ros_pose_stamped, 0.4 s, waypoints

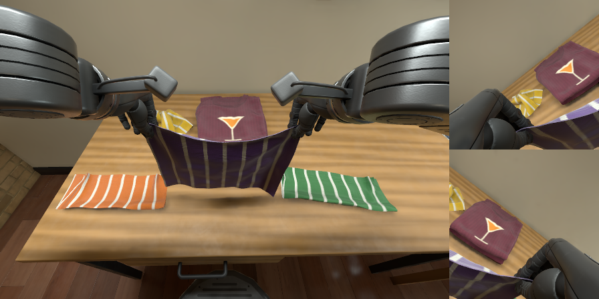R 393 -146 1111, 10 2 -99, 99 0 10, 0, tips 15 44 124, 23 51 126, 3 46 125, -13 47 122, -27 49 110. L 392 151 1117, 10 0 -100, -100 -1 -10, 0, tips 14 -42 125, 23 -51 126, 3 -47 125, -12 -47 122, -28 -49 110. Base. Head 0 46. Camera 120 0 1375, 65 0 -76, 0 -100 0
right_pose: {position: {x: 0.3935, y: -0.1463, z: 1.1105}, orientation: {x: 0.706, y: 0.707, z: 0.042, w: 0.031}}
right_gripper: {position: 0.0000}
right_thumb: {thumb_x: 0.0153, thumb_y: 0.0436, thumb_z: 0.1237}
right_index: {index_x: 0.0228, index_y: 0.0510, index_z: 0.1258}
right_middle: {middle_x: 0.0025, middle_y: 0.0459, middle_z: 0.1252}
right_ring: {ring_x: -0.0129, ring_y: 0.0471, ring_z: 0.1215}
right_little: {little_x: -0.0271, little_y: 0.0485, little_z: 0.1096}
left_pose: {position: {x: 0.3916, y: 0.1509, z: 1.1172}, orientation: {x: -0.710, y: 0.702, z: -0.034, w: 0.036}}
left_gripper: {position: 0.0000}
left_thumb: {thumb_x: 0.0138, thumb_y: -0.0425, thumb_z: 0.1248}
left_index: {index_x: 0.0228, index_y: -0.0506, index_z: 0.1258}
left_middle: {middle_x: 0.0033, middle_y: -0.0470, middle_z: 0.1249}
left_ring: {ring_x: -0.0121, ring_y: -0.0467, ring_z: 0.1219}
left_little: {little_x: -0.0280, little_y: -0.0486, little_z: 0.1096}
base: {forward: 0.0000, left: 0.0000, turn_left: 0.000}
head: {pan: 0.000, tilt: 0.799}

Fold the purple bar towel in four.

right_pose: {position: {x: 0.3930, y: -0.1469, z: 1.1108}, orientation: {x: 0.705, y: 0.708, z: 0.039, w: 0.034}}
right_thumb: {thumb_x: 0.0183, thumb_y: 0.0701, thumb_z: 0.1102}
right_index: {index_x: 0.0194, index_y: 0.0353, index_z: 0.1190}
right_middle: {middle_x: 0.0045, middle_y: 0.0392, middle_z: 0.1214}
right_ring: {ring_x: -0.0129, ring_y: 0.0470, ring_z: 0.1215}
right_little: {little_x: -0.0270, little_y: 0.0485, little_z: 0.1096}
left_pose: {position: {x: 0.3899, y: 0.1508, z: 1.1127}, orientation: {x: -0.709, y: 0.703, z: -0.033, w: 0.036}}
left_gripper: {position: 0.0003}
left_thumb: {thumb_x: 0.0184, thumb_y: -0.0725, thumb_z: 0.1101}
left_index: {index_x: 0.0186, index_y: -0.0328, index_z: 0.1178}
left_middle: {middle_x: 0.0047, middle_y: -0.0393, middle_z: 0.1211}
left_ring: {ring_x: -0.0121, ring_y: -0.0473, ring_z: 0.1219}
left_little: {little_x: -0.0280, little_y: -0.0486, little_z: 0.1095}
base: {forward: 0.0004, left: 0.0007, turn_left: 0.000}
